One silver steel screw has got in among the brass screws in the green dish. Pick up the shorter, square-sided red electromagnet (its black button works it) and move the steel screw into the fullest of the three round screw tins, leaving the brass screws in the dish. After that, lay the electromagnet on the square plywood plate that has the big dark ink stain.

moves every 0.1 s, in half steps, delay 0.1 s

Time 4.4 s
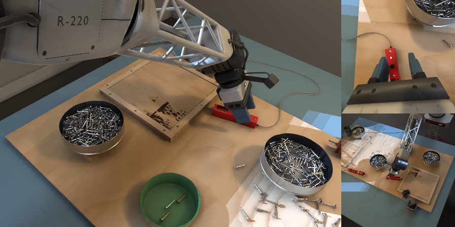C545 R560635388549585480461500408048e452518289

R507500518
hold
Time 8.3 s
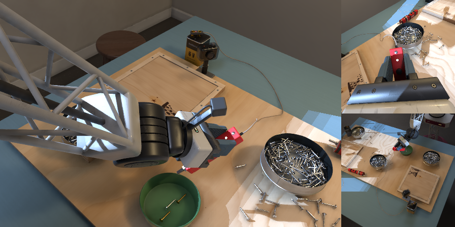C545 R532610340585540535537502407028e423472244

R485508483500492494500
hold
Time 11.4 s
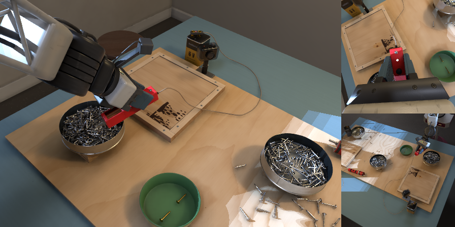C545 R488607370558573537555499416028e407462251

R427534553493496514500
R443530542495498510500
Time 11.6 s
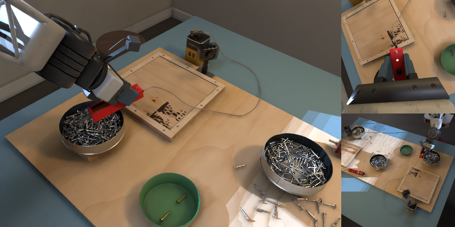C545 R480611376553577536556500417028e406463256

R462520526
R481510513
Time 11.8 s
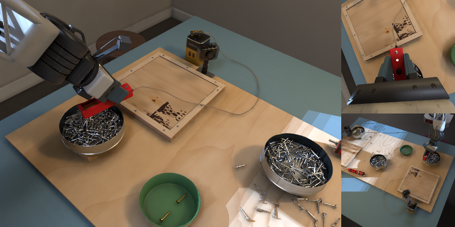C545 R474614380550579535557500418028e404464260

R494502504500498500500
hold
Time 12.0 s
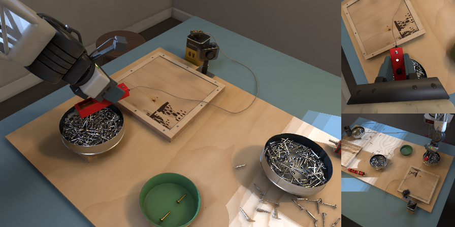C545 R472615381550579535557500418028e403465262

hold
R500514498
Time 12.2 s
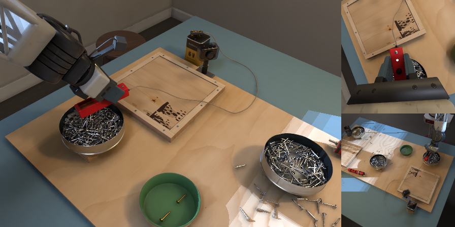C545 R472615382550579535557500418028e403465262

R500530498
R500544500
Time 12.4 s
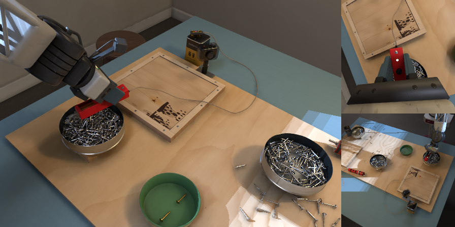C545 R472617381550579535557500418028e404466262

R500550500500502502500
R500538500
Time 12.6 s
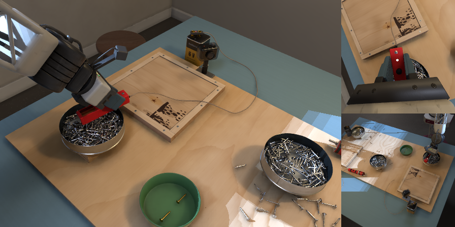C545 R472622381550579535557500418028e405468265

R500522500500500500520
hold
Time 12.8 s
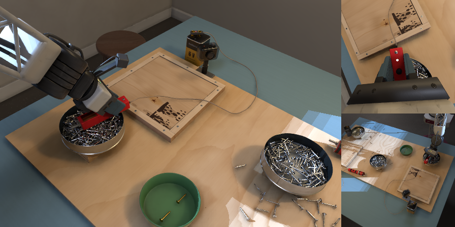C545 R472625381550580535557501418028e406470267

hold
hold
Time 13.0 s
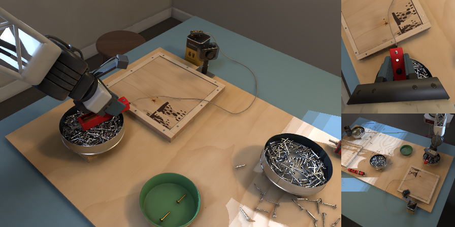C545 R472626381550580535557500418030e406470267

hold
hold
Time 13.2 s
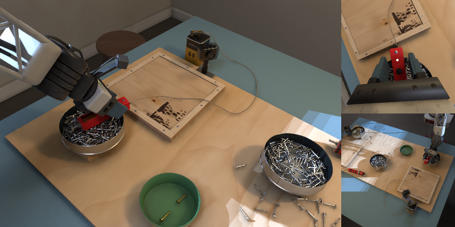C545 R472626381550580535557500418048e406470267

hold
hold
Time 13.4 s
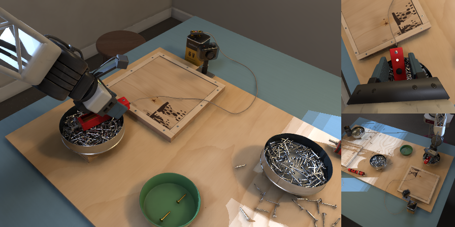C545 R472626381550580535557500418048e406470267

hold
hold
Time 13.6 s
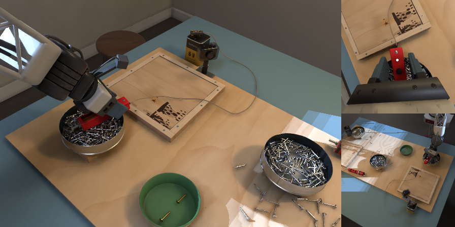C545 R472626381550580535557500418048e406470267

R500490498
R500478496
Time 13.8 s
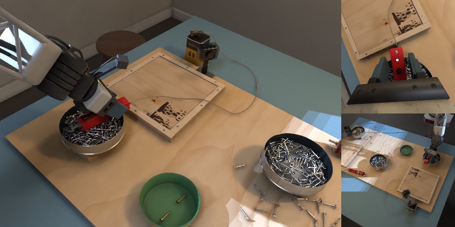C545 R472626381550580535557500418048e406470267

R501466492
R505462484
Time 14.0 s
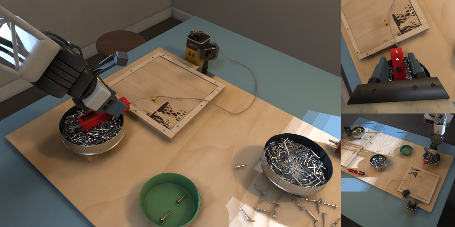C545 R472623381550580535557500418048e405469266

R510474473
R516492469
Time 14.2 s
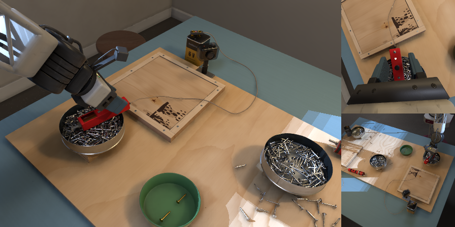C545 R473619379550579535557501418048e405467263

R513510477500502500500
R507518490
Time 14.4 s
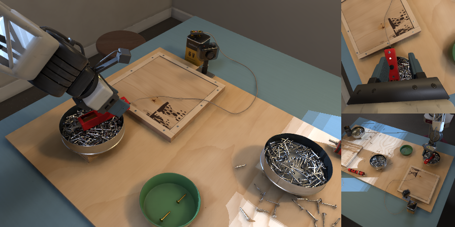C545 R475619375550579535557501418048e405465260

hold
hold
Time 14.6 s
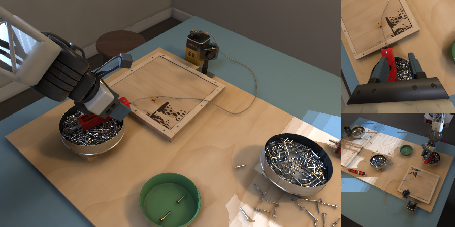C545 R475621375550580534556501417048e406466261

R498490500
R496482504
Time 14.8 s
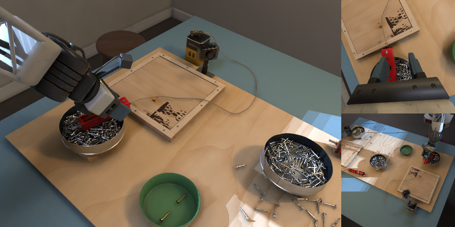C545 R475620375550580534556501417048e406466261

R489484515
R481492523
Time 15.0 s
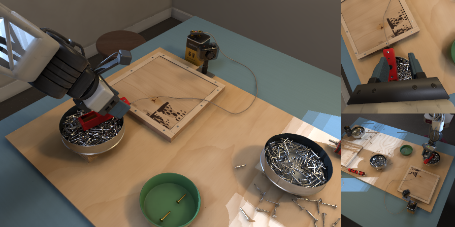C545 R475618375550579535556501417048e405465260

R482498525
R485500523
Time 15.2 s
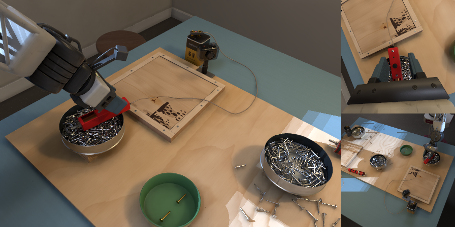C545 R473618377550579534556501417048e404465261

R493502512
hold
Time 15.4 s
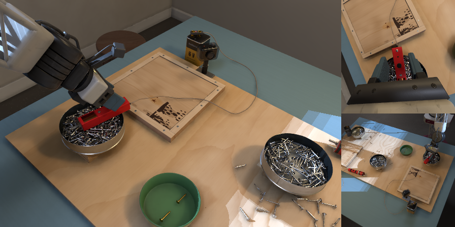C545 R471618380550579534556500417048e403466262

R500500500
hold
R500502502
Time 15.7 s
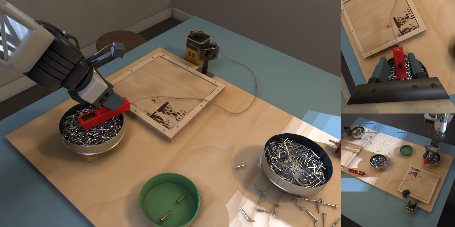C545 R471618380550579534556500417048e403466263

R502516502
R504530504
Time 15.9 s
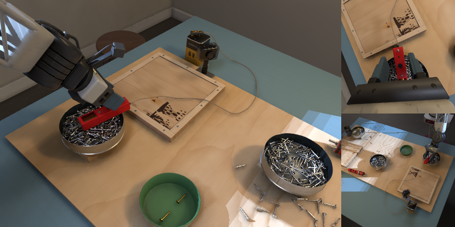C545 R471618381550579534556501417048e403466263

R506538504500502500500
R508534503500502500460
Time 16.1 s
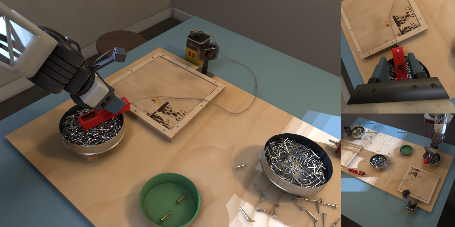C545 R472622381550580534556501417048e404468265

R506522502500500498460
R502508500500500498460
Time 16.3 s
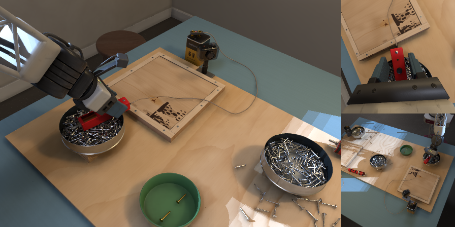C545 R473625381550579534555500417048e406470267

hold
R500500500500500500460
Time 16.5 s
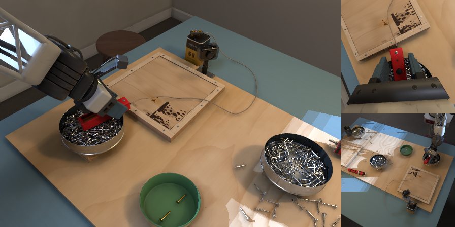C545 R473626381551579534555500417039e406471268

R500502500500500500469
hold
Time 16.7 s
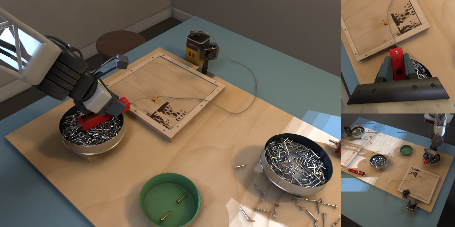C545 R473626381551579534555500417028e406471268

hold
hold
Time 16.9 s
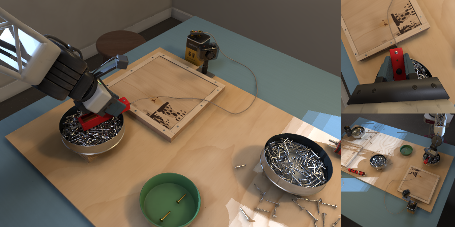C545 R473626381551579534555500417028e406471268

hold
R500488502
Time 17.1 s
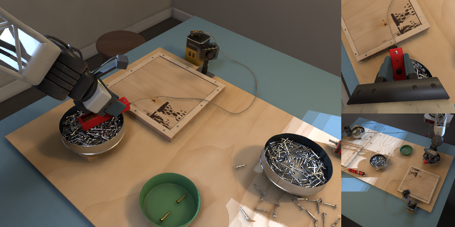C545 R473626381551579534555500417028e406471268

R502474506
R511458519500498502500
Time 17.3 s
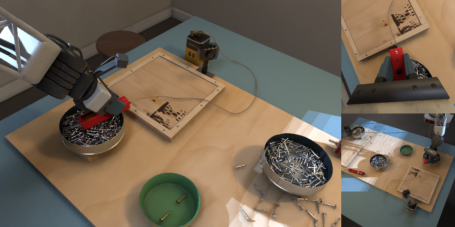C545 R473624382551579534555500417028e406470267

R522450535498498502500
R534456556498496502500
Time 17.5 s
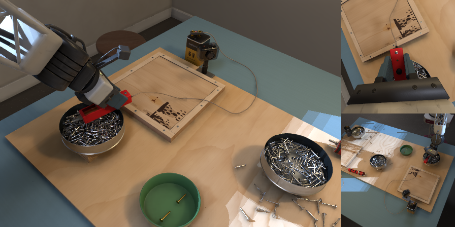C545 R474621383550579534556500417028e405469266

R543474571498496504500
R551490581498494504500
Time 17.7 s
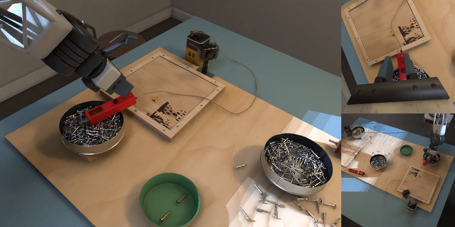C545 R478615391549580534557500418026e407469267

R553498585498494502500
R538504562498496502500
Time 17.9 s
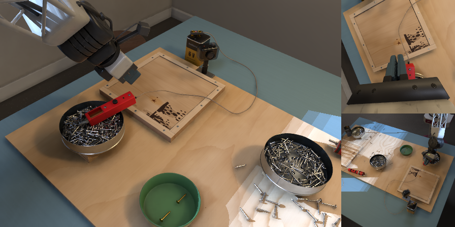C545 R484615400547581534559500419000e410473272

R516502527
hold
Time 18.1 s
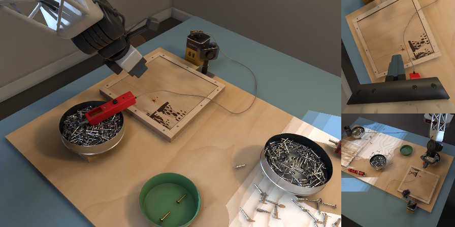C545 R487615405546582534560500420000e413477277

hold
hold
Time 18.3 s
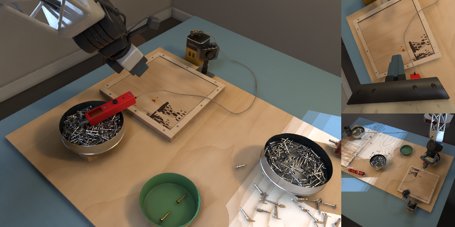C545 R487615406546582534560500420000e413477277

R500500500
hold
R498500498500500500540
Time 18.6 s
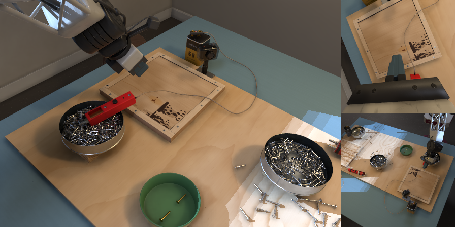C545 R487615406546582534560500420000e413477277

R493498488500502498540
R486496475502502498540
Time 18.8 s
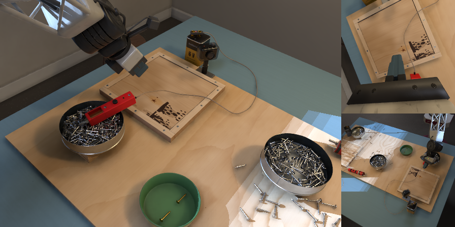C545 R487615405546582534560500420000e413477277

R477494455504502496540
R468494442505504492535
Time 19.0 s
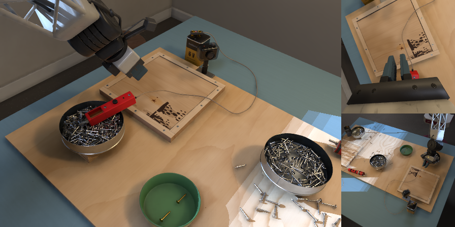C545 R486615403547581534559500419013e412476275

R458502435505506492500
R452508437505506492500
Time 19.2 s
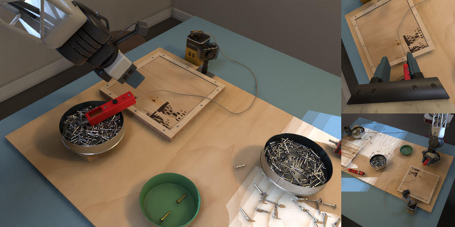C545 R481614395551579536558500418048e409472271

R454514443504504494500
R459516453504504494500
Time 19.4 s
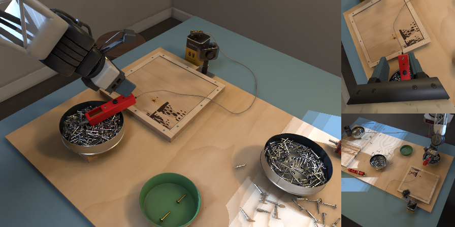C545 R476615388553576536556500417048e406469267

R470514468
R481508481502502498500
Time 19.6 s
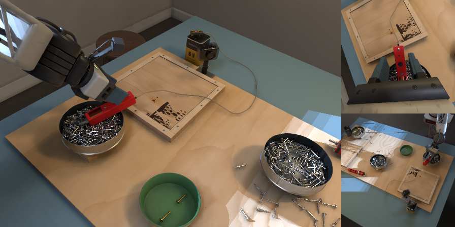C545 R472617383555575536555500416048e403468264

hold
hold
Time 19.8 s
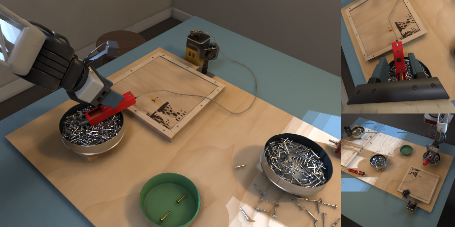C545 R470617382556574537554500416048e402467263

R500500500
hold
R500506500
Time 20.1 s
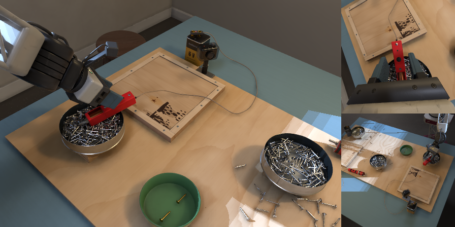C545 R470617382556574537554500416048e402467263

R504520502
R506534504500502498500
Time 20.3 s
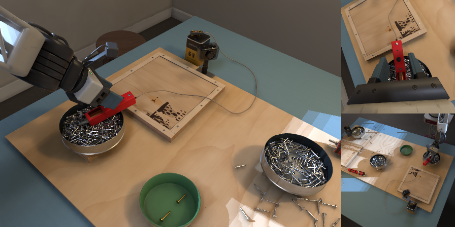C545 R470618382556574536554500416048e402468263

R506540506
R504534504500502498460
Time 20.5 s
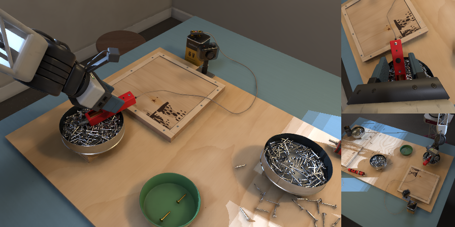C545 R471623382557574536554500416048e403470265

R504518502500502500460
R502506502500500500460
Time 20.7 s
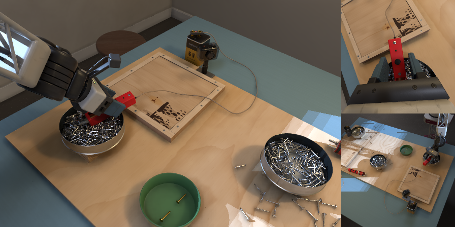C545 R472626383557574536553499415048e404472268

R500502500
hold
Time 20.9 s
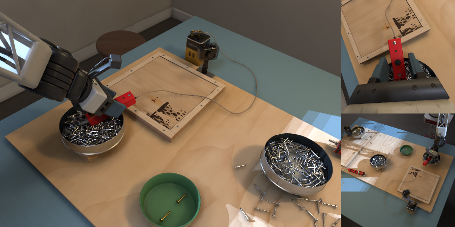C545 R472626383557574536553499415046e404473268

R500500500500500500461
hold
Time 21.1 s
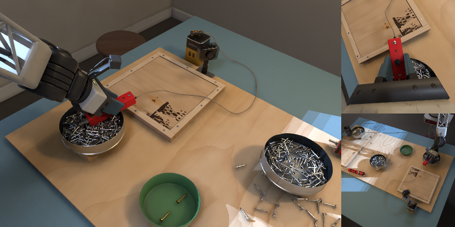C545 R472626383557574536553499415028e404473268

hold
hold
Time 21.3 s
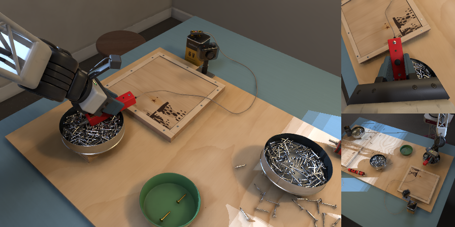C545 R472626383557574536553499415028e404473268

hold
hold
R500486502
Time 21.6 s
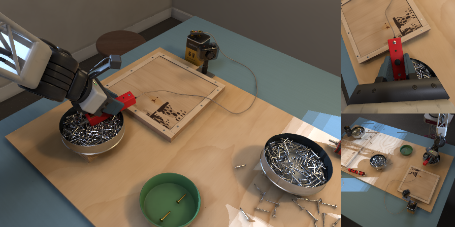C545 R472626383557574536553499415028e404473268

R504470508
R513454523500498502500
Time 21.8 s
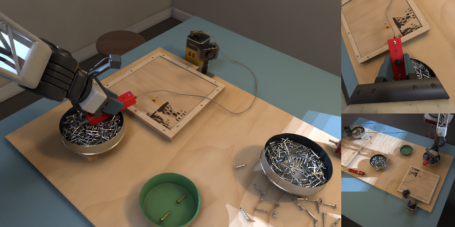C545 R472625383557574536553499415028e404472268

R525448541498496504500
R538458564496494506500
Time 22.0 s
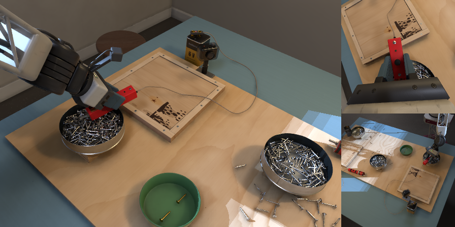C545 R473621385557574536554500416028e404471267

R549478581495492508500
R554496589495492508500
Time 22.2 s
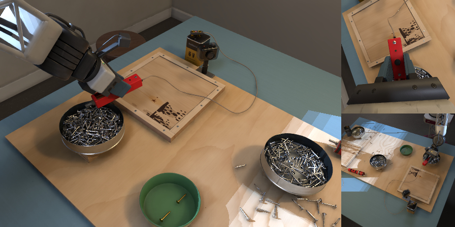C545 R477616392554576536555500417028e406471269

R556506591494492506500
R554520589494492506500
